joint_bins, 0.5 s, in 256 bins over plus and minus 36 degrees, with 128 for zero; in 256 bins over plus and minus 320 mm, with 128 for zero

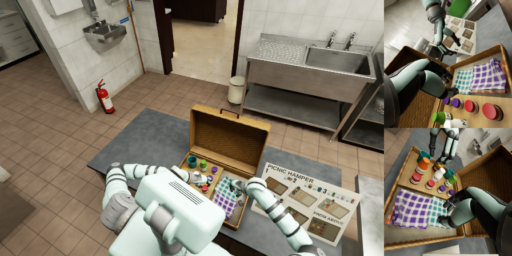R joints 43 40 -45 111 78 -80 29, 428 -61 985, 0 0 -100, 54 84 0, 22, tips 13 22 104, 18 57 105, 3 57 105. L joints 38 56 -53 132 50 -62 47, 388 90 1002, 22 -10 -97, -62 76 -22, 22, tips 13 -22 105, 18 -57 105, 3 -57 105. Torso joints 349. Base. Camera -100 -138 1944, 62 36 -70, 46 -89 -5

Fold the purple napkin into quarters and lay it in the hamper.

118 125 121 123 134 142 85 71 128 128 128 128 128 128 128 128 128 128 128 128 128 128 128 128 70 128 128 128 128 128 128 128 128 128 128 128 128 128
